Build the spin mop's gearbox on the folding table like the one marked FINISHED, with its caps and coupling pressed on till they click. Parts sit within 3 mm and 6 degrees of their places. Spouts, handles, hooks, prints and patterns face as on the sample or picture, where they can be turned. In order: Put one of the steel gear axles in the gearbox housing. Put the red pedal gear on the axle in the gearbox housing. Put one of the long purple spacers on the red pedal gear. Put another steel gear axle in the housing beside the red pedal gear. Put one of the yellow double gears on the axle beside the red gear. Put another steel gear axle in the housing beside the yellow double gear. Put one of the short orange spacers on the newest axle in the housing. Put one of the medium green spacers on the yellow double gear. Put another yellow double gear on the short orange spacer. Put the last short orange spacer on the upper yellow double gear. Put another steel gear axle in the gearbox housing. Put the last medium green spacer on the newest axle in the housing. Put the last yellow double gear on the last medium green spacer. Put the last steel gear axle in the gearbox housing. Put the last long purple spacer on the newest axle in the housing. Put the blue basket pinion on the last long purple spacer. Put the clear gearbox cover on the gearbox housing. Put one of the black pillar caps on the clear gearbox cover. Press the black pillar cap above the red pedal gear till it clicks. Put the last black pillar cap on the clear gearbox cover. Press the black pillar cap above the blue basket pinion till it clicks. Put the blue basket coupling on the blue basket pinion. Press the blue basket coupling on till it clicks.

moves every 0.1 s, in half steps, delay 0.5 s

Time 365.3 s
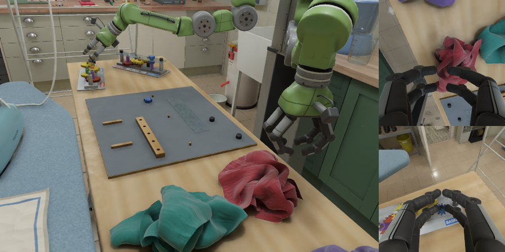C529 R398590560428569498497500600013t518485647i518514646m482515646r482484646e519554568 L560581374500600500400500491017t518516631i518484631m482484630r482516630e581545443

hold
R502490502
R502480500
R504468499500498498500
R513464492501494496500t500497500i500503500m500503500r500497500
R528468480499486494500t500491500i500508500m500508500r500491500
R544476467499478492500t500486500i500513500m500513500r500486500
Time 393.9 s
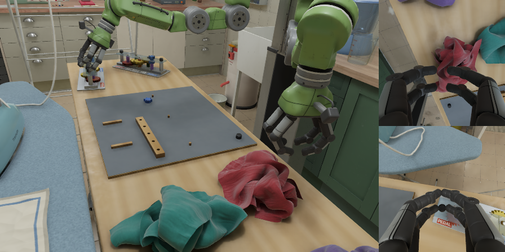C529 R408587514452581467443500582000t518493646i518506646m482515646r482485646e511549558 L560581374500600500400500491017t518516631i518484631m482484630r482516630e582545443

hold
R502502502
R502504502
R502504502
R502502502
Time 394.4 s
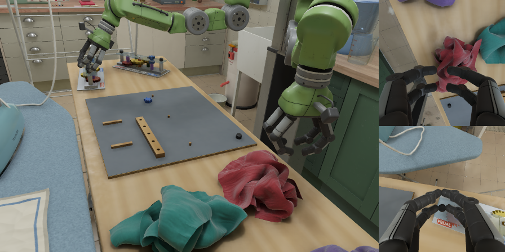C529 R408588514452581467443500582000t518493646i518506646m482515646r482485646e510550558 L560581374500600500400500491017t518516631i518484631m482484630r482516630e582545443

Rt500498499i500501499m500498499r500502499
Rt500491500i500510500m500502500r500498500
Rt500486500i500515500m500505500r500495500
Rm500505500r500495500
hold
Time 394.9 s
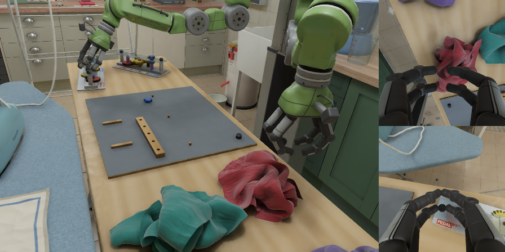C529 R408589514452581467443500582000t518493646i518506646m482515646r482485646e510550558 L560581374500600500400500491017t518516631i518484631m482484630r482516630e582545443

Rt500499500
hold
hold
R502492502i500499500
R502484502
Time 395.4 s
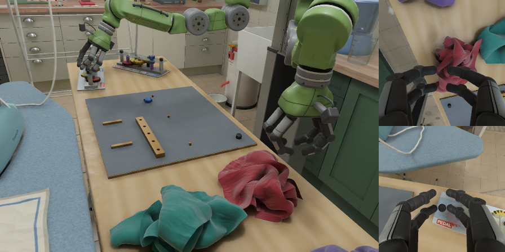C529 R408589514452581467443500582025t518479646i518520646m482520646r482480646e510550558 L560581374500600500400500491017t518516631i518484631m482484630r482516630e582545443

R502482502
R502484502
hold
Re492506497
hold
Rt500504500i500496500m500495500r500505500
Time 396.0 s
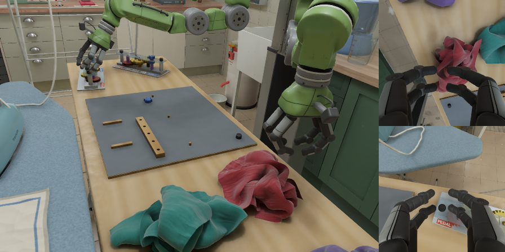C529 R408587514452581467443500582025t518479646i518520646m482520646r482480646e510550558 L560581374500600500400500491017t518516631i518484631m482484630r482516630e582545443

R502498502
Ri500496500m500495500
Rt500504500i500496500m500495500r500505500
Ri500496500m500495500r500505500
Rt500504500i500496500m500495500r500505500
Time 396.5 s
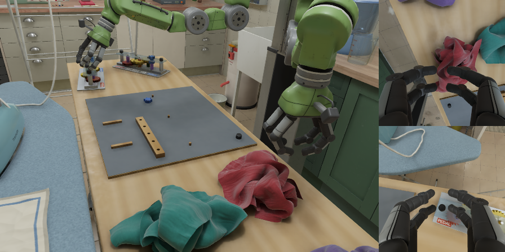C529 R408585514452581467443500582023t518480646i518519646m482520646r482481646e510550558 L560581374500600500400500491017t518516631i518484631m482484630r482516630e582545443

Rt500504500i500496500m500496500r500504500
Ri500496500
Rt500502499i500496498m500495498r500505498
Rt500512495i500482492m500481491r500519491
Rt500501500i500499500m500498499r500502499
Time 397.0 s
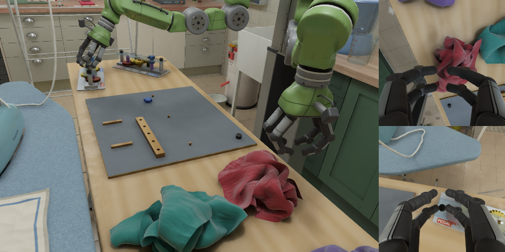C529 R408585514452581467443500582012t518486646i518514646m482513647r482487647e510550558 L560581374500600500400500491017t518516631i518484631m482484630r482516630e582545443

Rt500507497i500489495m500488494r500512494
R502502502t500498502i500504503m500504502r500496502
R502506502t500499501i500501501m500500501r500500501
R502510502t500501500i500499500m500499499r500501499
R502510502t500500501i500503501m500502501r500498501
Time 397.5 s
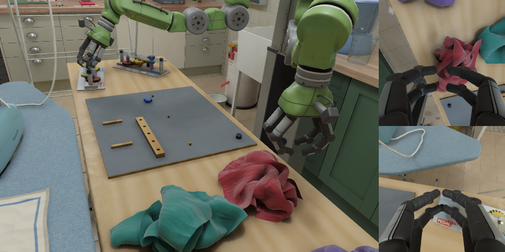C529 R408585514452581467443500582000t518493644i518505644m482506645r482494645e510550558 L560581374500600500400500491017t518516631i518484631m482484630r482516630e582545443

R503514505t500499501m500503501
R503518505r500497502
R503522505500500498500m500504502r500496502
R503528505r500495502
R503532505m500505502
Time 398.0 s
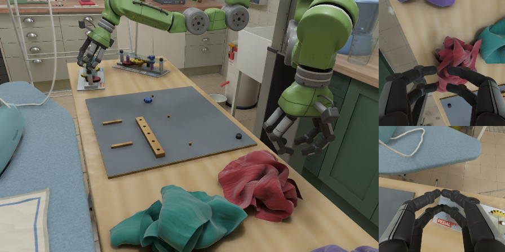C529 R408586514452581467443500582000t518491646i518507646m482507645r482493645e510550558 L560581374500600500400500491017t518516631i518484631m482484630r482516630e582545443

R503536505m500505503r500494503
R505538505m500506503
Rr500493504
Rm500507504
Rr500492504
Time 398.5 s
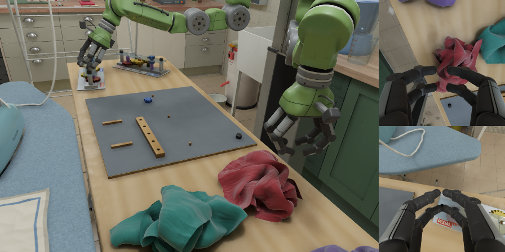C529 R408587514451580466443500582003t518490647i518509647m482507645r482493645e510551558 L560581374500600500400500491017t518516631i518484631m482484630r482516630e581545443

Rm500508504
R503526505r500491504
R502506502m500509505r500490505
R500492502
R500484502m500510504r500490504
R507470497m500500499r500501499
R522466491500496500500m500495497r500506497
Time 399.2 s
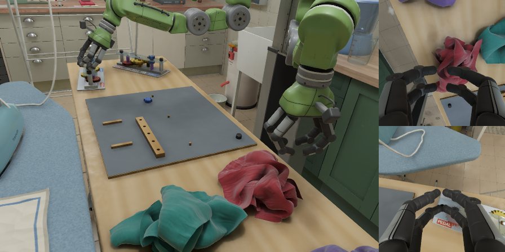C529 R408587514451581467443500582003t518490647i518509647m482507645r482493645e510551558 L560581374500600500400500491017t518516631i518484631m482484630r482516630e581545443

R540468480500492500500t500495500i500505500m500499497r500501497
R556476467500490500500t500490500i500511500m500507499r500494499
R572488455500488500500t500489500i500511500m500510500r500490500
R586494447500484500500i500508500
R593498442498482500500
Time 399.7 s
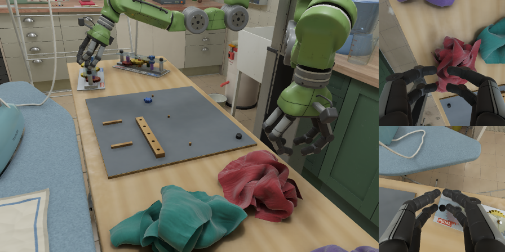C529 R410581513453582466442500581003t518490647i518509647m482512648r482488648e511548558 L560581374500600500400500491017t518516631i518484631m482484630r482516630e582545443

R595500441498482500500
R597504441500482498500
R597506441500482498500
R595506441500482498500
R595508441500480500500
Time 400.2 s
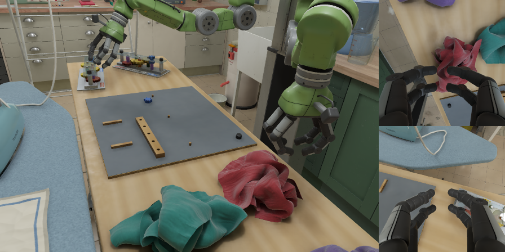C529 R430579500457581460432500573027t518478647i518521647m482522647r482479647e522551557 L560581374500600500400500491017t518516631i518484631m482484630r482516630e582545443

R597508441498480500500
R597508443498482498500
R597508443498482498500
R595508441500480500500
R595508441500480500500
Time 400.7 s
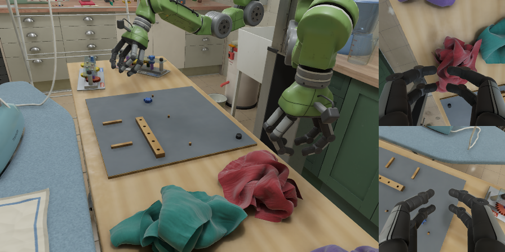C529 R453580485463581455422499563027t518478647i518521647m482522647r482478647e535553557 L560581374500600500400500491017t518516631i518484631m482484630r482516630e581545443

R595506441500482498500
R595506443498482498500
R595508443498482498500
R597508443498482500500
R597506443500482500500
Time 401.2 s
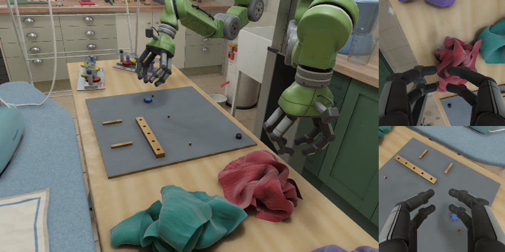C529 R478583469471581450413499549027t518478647i518521647m482522647r482478647e543554558 L560581374500600500400500491017t518516631i518484631m482484630r482516630e581545443

R597506443500482500500
R595508441498480498500
R595510443498480498500
R592510444498482500500
R588512448500484500500
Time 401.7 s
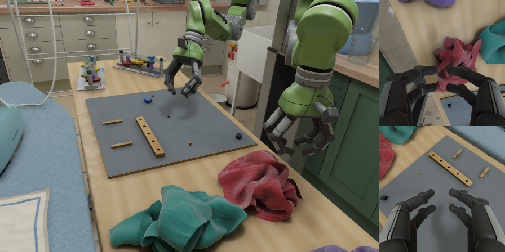C529 R503585453479582446406499535027t518478647i518521647m482522647r482478647e546555555 L560581374500600500400500491017t518516631i518484631m482484630r482516630e581545443

R581514453500484498500
R570516459498486498500
R560518465498488500500
R547520475498492500500
R534522481498494500500
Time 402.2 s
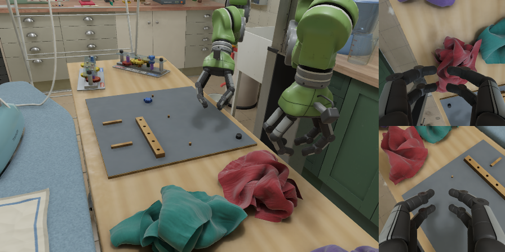C529 R529588437489582443402499519027t518478647i518521647m482522647r482478647e549554547 L560581374500600500400500491017t518516631i518484631m482484630r482516630e581545443

R522518489498496500500
R513516496
R506510501500498500500
R502504502
hold
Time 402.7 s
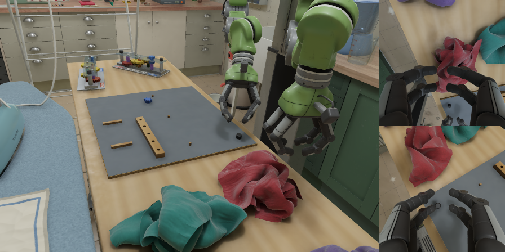C529 R542593429494581442401500511027t518478647i518521647m482522647r482478647e551555541 L560581374500600500400500491017t518516631i518484631m482484630r482516630e581545443

hold
hold
R500506502
R499514504
R499520504
